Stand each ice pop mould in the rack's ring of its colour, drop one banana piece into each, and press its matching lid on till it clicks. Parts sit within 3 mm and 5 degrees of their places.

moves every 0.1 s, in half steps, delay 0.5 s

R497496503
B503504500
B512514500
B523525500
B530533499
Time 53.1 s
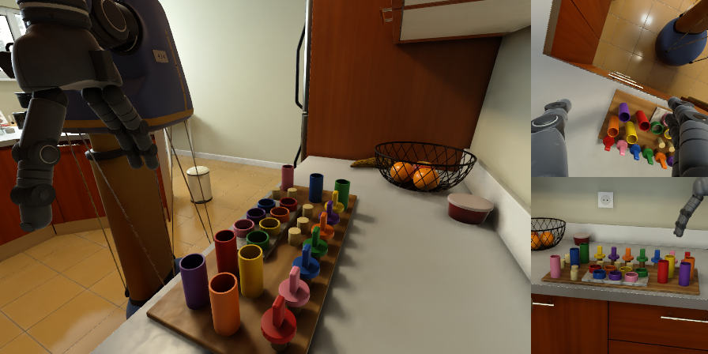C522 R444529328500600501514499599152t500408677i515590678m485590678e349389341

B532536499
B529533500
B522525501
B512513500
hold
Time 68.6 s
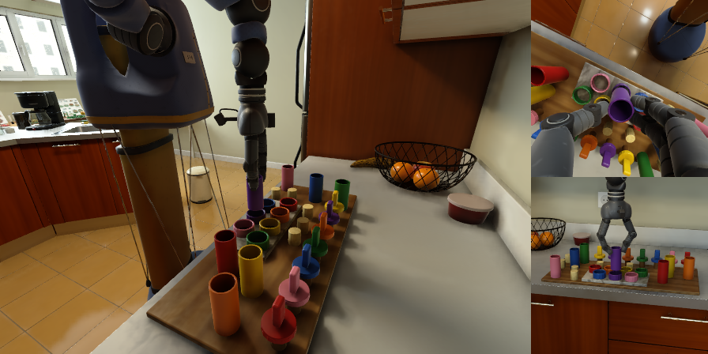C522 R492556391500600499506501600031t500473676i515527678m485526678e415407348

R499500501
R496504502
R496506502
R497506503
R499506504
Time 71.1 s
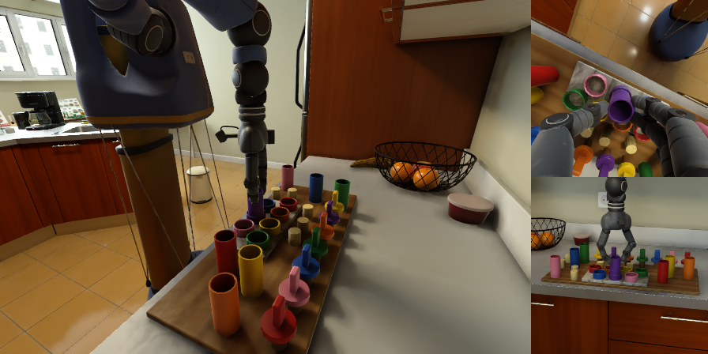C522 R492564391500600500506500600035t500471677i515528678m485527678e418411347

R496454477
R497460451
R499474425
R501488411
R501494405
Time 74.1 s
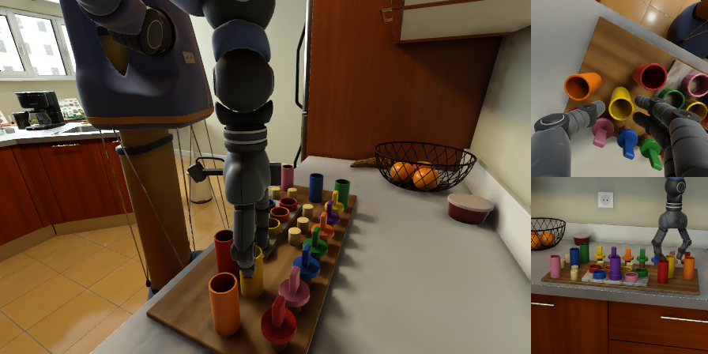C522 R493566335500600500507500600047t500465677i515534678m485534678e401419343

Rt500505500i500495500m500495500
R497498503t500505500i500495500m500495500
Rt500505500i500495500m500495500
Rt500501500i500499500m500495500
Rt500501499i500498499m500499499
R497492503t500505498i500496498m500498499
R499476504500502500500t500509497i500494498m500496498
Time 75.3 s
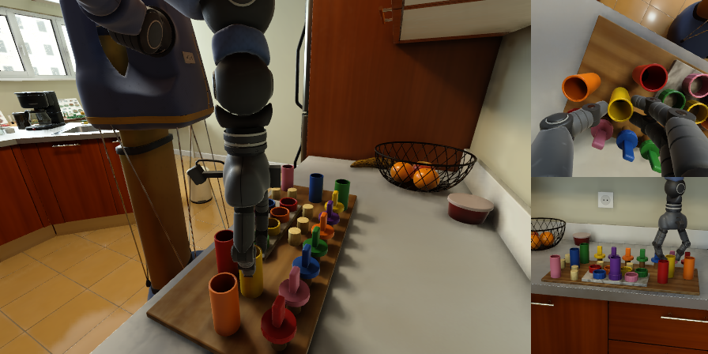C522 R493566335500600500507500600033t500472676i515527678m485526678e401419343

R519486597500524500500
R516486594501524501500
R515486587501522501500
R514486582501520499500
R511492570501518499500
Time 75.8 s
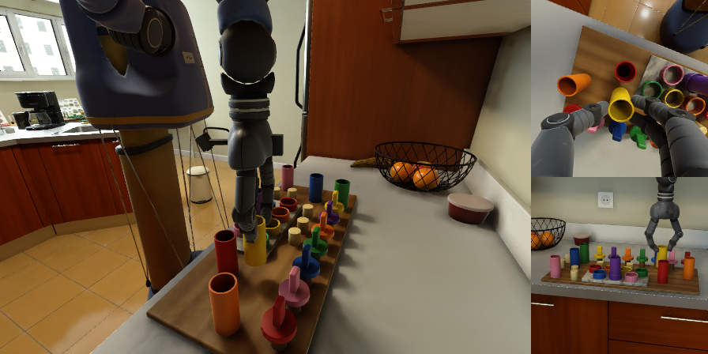C522 R496555351501600500524500597032t500473676i515527678m485526678e401414344

R509502555503514500500
R504514534503510500500
R502520515501506499500
R499512507
hold
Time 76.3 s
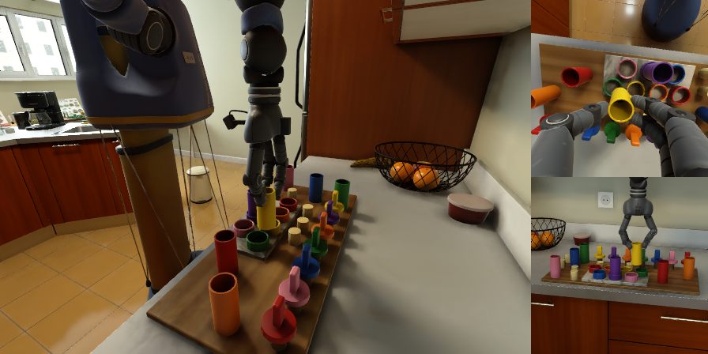C522 R500553372500600499542501591031t500473676i515527678m485526678e411411346

R497496503
hold
hold
R497500503
R497504503501500501500
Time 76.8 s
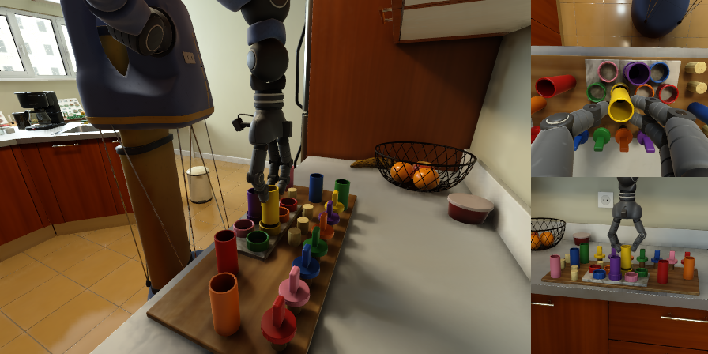C522 R501557378500600500548500588031t500473676i515527678m485526678e414412346

R497506503
R497506503
R497506503
R497508503
R499508501
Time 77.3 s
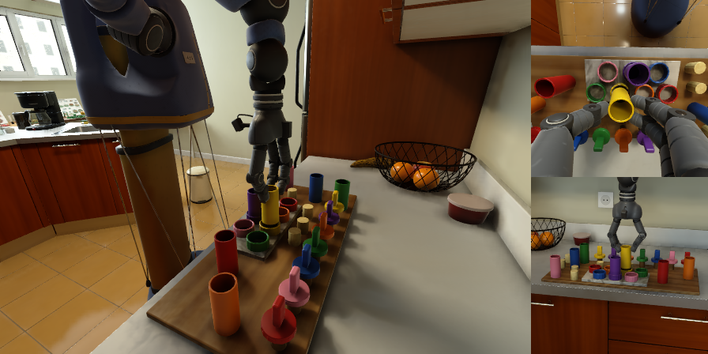C522 R501557378500600500547500588031t500473676i515527678m485526678e415413346

R499506501
R499506501
R497508503
R497508503
R497506503
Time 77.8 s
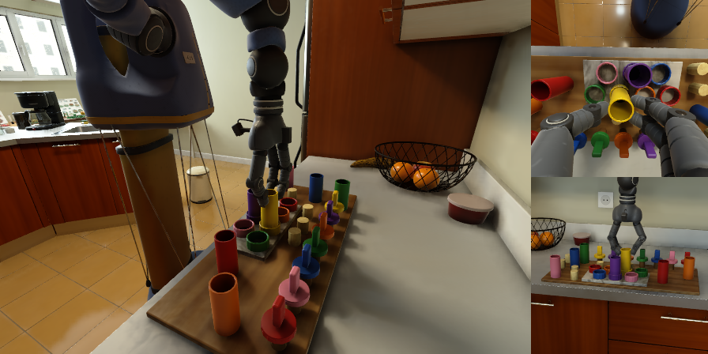C522 R501560378500600501547499588031t500473676i515527678m485526678e416414346

hold
hold
hold
R500500503t500504499i500496499m500497499
R500502503t500499500i500499500m500499500
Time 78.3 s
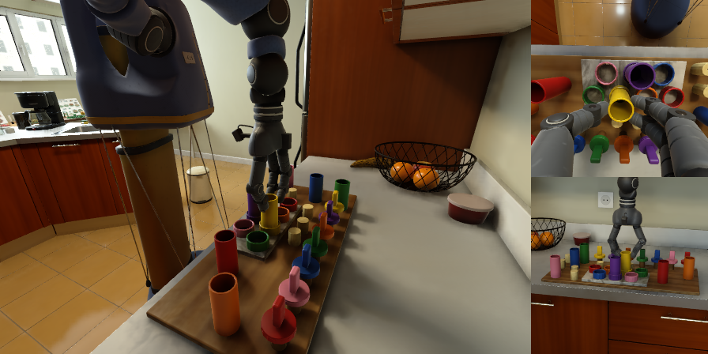C522 R501563378500600501547499588031t500473676i515527678m485526678e417415346

Rt500499500i500502500m500502500
R497498503t500498500i500503500m500503500
Rt500497500i500504500m500504500
R497492503t500494500i500505500m500506500
R497472500
R495454493500498500500
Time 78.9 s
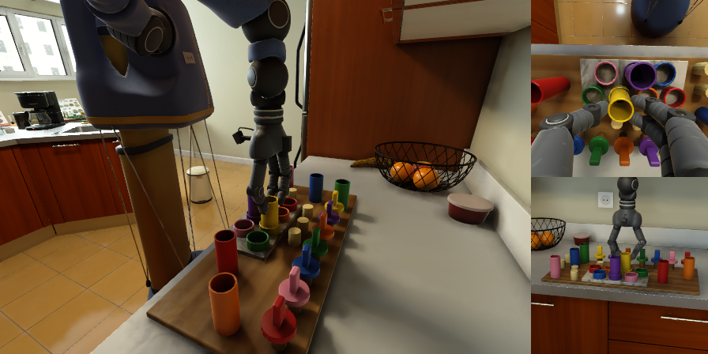C522 R501564378500600501548499588034t500471676i515528678m485526678e418415346

R487454467500496500500
R479464440500494500500m500501500
R474478416500494500500
R469490404499492501500
R468496399499492501500e460510496
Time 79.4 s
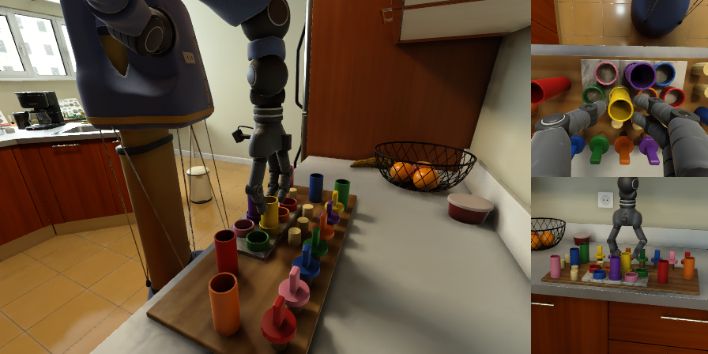C522 R501559377500600501547499588046t500465676i515534678m485533678e414414346

R469496401497492500500
R469494401496492502500
R468494402496492502500
R471494408497492500500
R473496415497494500500
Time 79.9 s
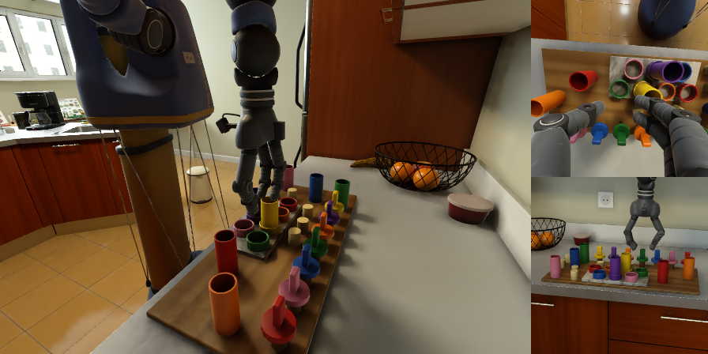C522 R494554354500600502541498591047t500465676i515534678m485534678e398417343

R476498426497496500500
R479504443497496500500e506502500
R486514465497496500500
R492520485
R497514497
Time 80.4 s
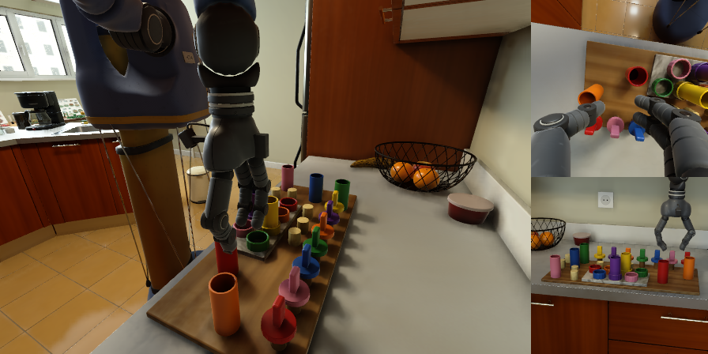C522 R488554330500600501535499594047t500465676i515534678m485534678e391416344

hold
hold
hold
hold
R496508502
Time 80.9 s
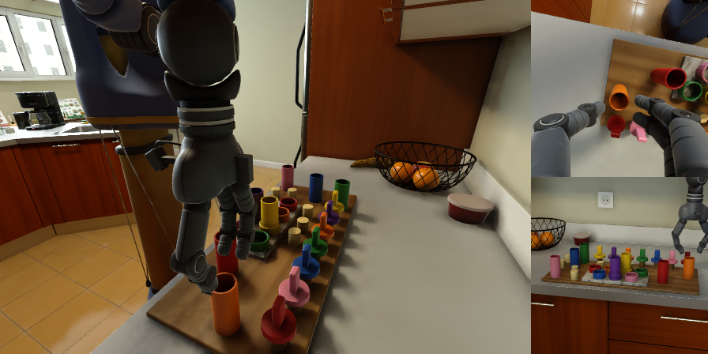C522 R484558319500600500532500595047t500465676i515534678m485534678e391417343

R496522502
R496528502
R499524501
R499516501
R497510503
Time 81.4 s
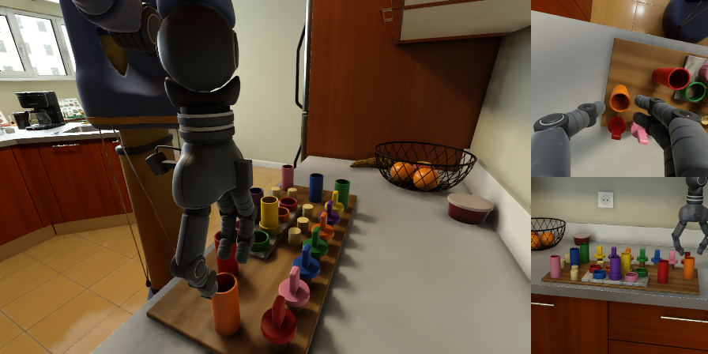C522 R484559319500600500532500595047t500465676i515534678m485534678e391418343

hold
hold
hold
R497500503t500504500i500494499m500496500
R497504503
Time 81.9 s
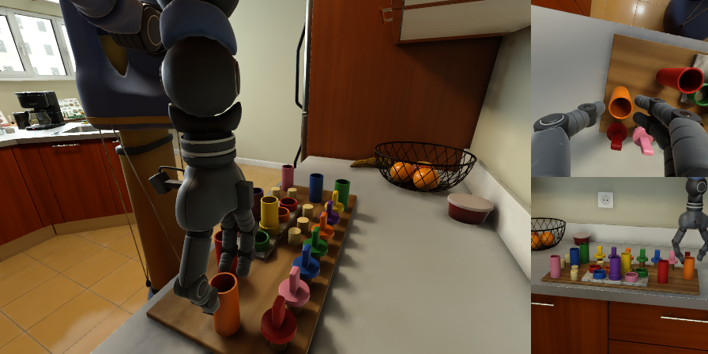C522 R484565318500600500532500595047t500465676i515534678m485534678e392423342

Rt500504500i500495500m500496500
Rt500504500i500496500m500496500
Rt500504500i500496500m500496500
Rt500504500i500495500m500496500
Rt500499500i500501500m500496500
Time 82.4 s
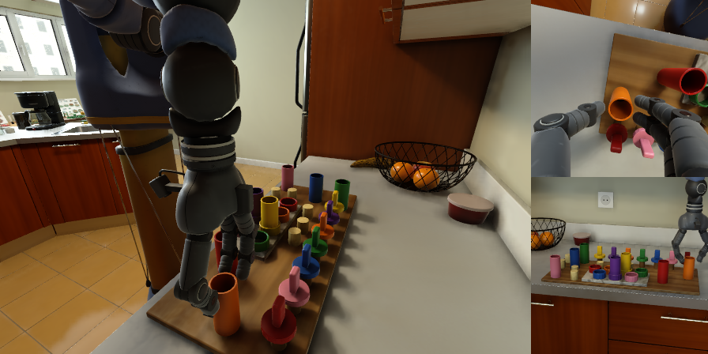C522 R484566318500600500532500595043t500467676i515531678m485532678e392423342

R497492503500498500500t500501500i500499500m500501500
R499474504500496500500t500504499i500497499m500499500
R499450507500494500500t500508498i500494499m500497499
R504428520500488500500m500495499
R510416536500482500500i500494498
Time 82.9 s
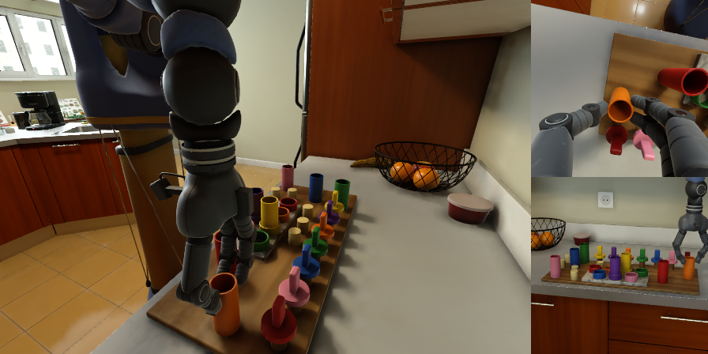C522 R484567318500600500532500595034t500471677i515527678m485527678e392423342

R518424560500480500500e510450515
R524438583501478501500t500507498i500493498m500495498
R529456595501476501500t500508498m500494498
R531470599501476501500t500509497i500492498
R534476602500476500500
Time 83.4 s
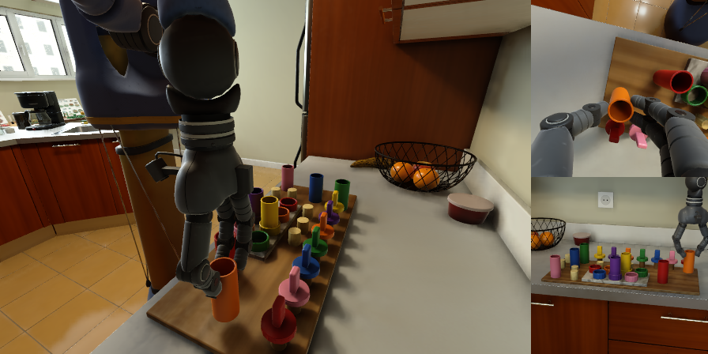C522 R485553322501600500523500597032t500472676i515527678m485526678e391413345

R532478604501476499500
R532478603503476500500
R534478605503478500500e551476512
R534480605503478500500
R534480605501476499500
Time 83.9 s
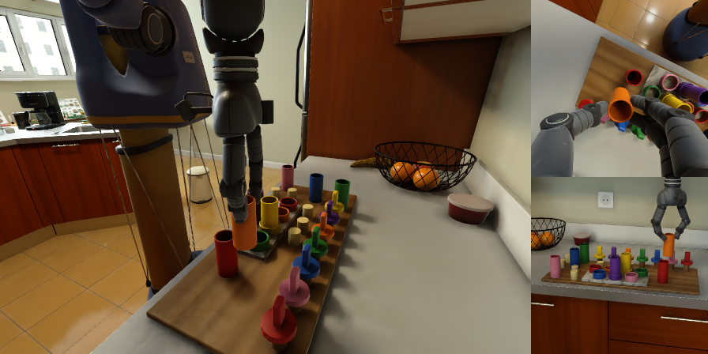C522 R492543344500600499504501600032t500472676i515526678m485526678e397404348

R534486605501476499500
R531500599503476500500
R524530577503478500500
R516560550501480499500
R507568522501482499500
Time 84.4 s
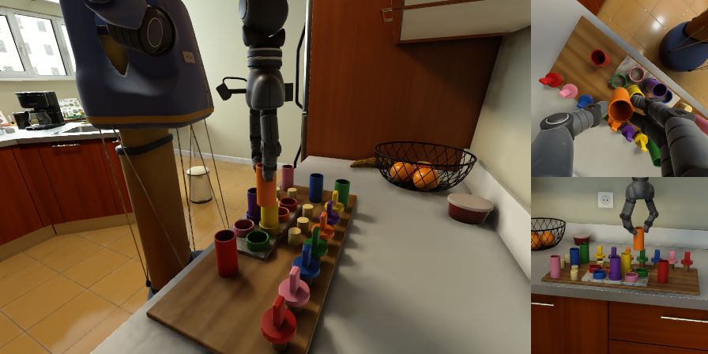C522 R501538372500600499482501598032t500472676i515526678m485526678e411396352

R500562506501486499500
R497550500501490499500
R496536502501494499500
R497516503
R497502503
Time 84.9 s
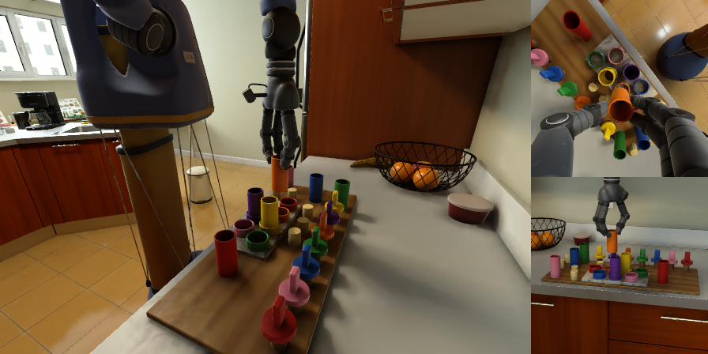C522 R508548392499600499460501592032t500472676i515526678m485526678e430395356

hold
hold
hold
R499500501
R497504503
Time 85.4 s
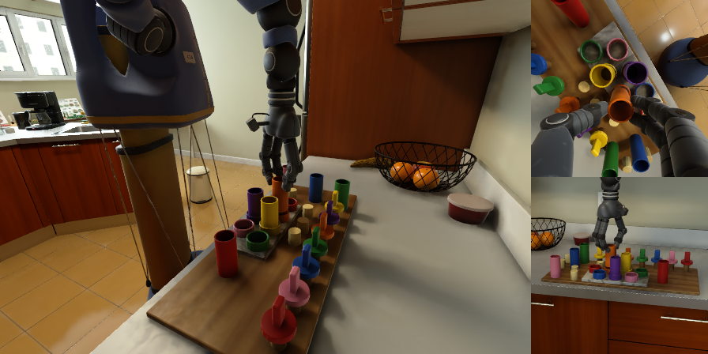C522 R508557392500600500456500590032t500472676i515526678m485526678e434400355

R499506504
R499508504
R497508503
R497506503
R497506503
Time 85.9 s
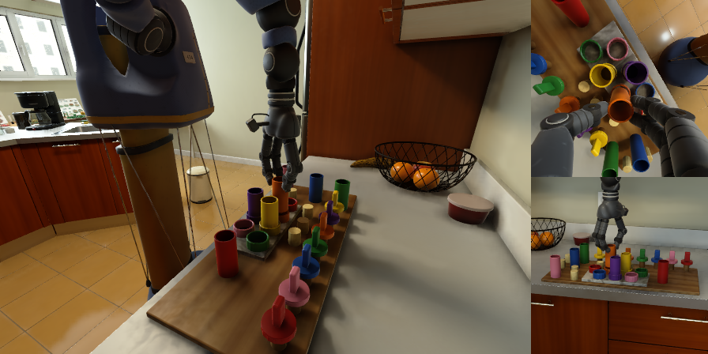C522 R508557392500600500456500590032t500472676i515526678m485526678e434400355

R497508503
R499508501
R499506501
R497506503
R497506503
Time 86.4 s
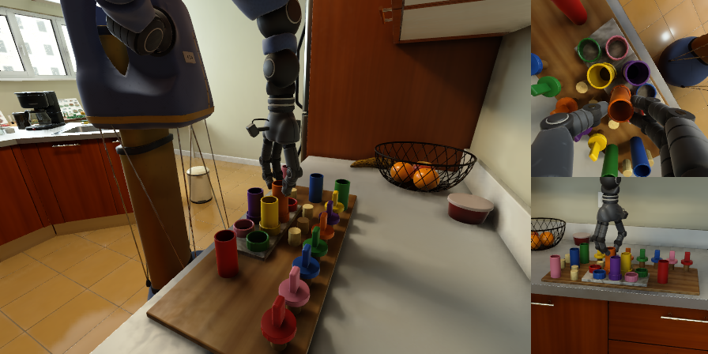C522 R508560392500600500456500590032t500472676i515526678m485526678e435401355

hold
R500498503
hold
hold
R497500503t500506499i500494499m500495499
